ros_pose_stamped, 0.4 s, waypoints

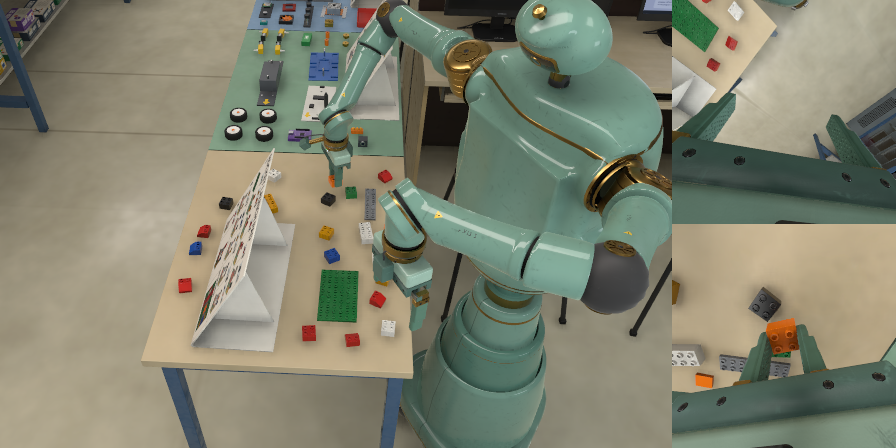R 238 -507 66, -1 -1 -100, -11 -99 1, 31. L 451 149 375, 0 0 -100, 0 100 0, 110. Base. Camera 851 700 1213, -32 -64 -70, -89 45 0
right_pose: {position: {x: 0.2382, y: -0.5069, z: 0.0659}, orientation: {x: 0.998, y: -0.056, z: -0.003, w: 0.006}}
right_gripper: {position: 0.0305}
left_pose: {position: {x: 0.4512, y: 0.1489, z: 0.3748}, orientation: {x: 0.000, y: 1.000, z: 0.002, w: 0.002}}
left_gripper: {position: 0.1100}
base: {forward: 0.0000, left: 0.0000, turn_left: 0.000}

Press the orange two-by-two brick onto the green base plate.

right_pose: {position: {x: 0.3049, y: -0.3674, z: 0.0686}, orientation: {x: 0.992, y: -0.127, z: -0.002, w: 0.005}}
right_gripper: {position: 0.0187}
left_pose: {position: {x: 0.4511, y: 0.1491, z: 0.3749}, orientation: {x: 0.000, y: 1.000, z: 0.002, w: 0.002}}
base: {forward: 0.0000, left: -0.0002, turn_left: 0.000}
